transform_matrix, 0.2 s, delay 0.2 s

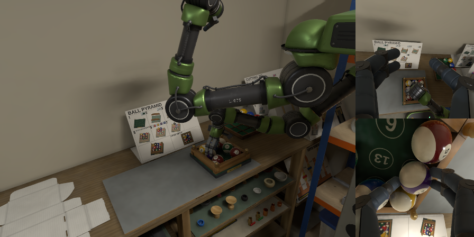R 493 251 78, 0 30 -95, -51 82 26, 46, tips 0 -31 144, 12 31 147, -12 32 147. L 467 324 670, 83 -16 -53, -12 -99 11, 47, tips 0 33 145, 12 -32 147, -12 -32 146. Base. Camera -300 839 741, 80 -41 -43, -49 -87 -8
right matrix: -0.860 -0.511 0.000 0.493 -0.487 0.820 0.300 0.251 -0.154 0.258 -0.954 0.078; gripper: 0.046; thumb: 0.000 -0.031 0.144; index: 0.012 0.031 0.147; middle: -0.012 0.032 0.147
left matrix: 0.540 -0.121 0.833 0.467 0.029 -0.986 -0.162 0.324 0.841 0.112 -0.530 0.670; gripper: 0.047; thumb: 0.000 0.033 0.145; index: 0.012 -0.032 0.147; middle: -0.012 -0.032 0.146
base: 0.000 0.000 0.000

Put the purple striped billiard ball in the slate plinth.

right matrix: -0.860 -0.511 0.002 0.493 -0.486 0.820 0.303 0.251 -0.156 0.260 -0.953 0.074; gripper: 0.032; thumb: 0.000 -0.006 0.136; index: 0.012 0.007 0.140; middle: -0.012 0.011 0.141
left matrix: 0.541 -0.121 0.833 0.466 0.029 -0.986 -0.162 0.325 0.841 0.111 -0.530 0.670; gripper: 0.048; middle: -0.012 -0.033 0.146
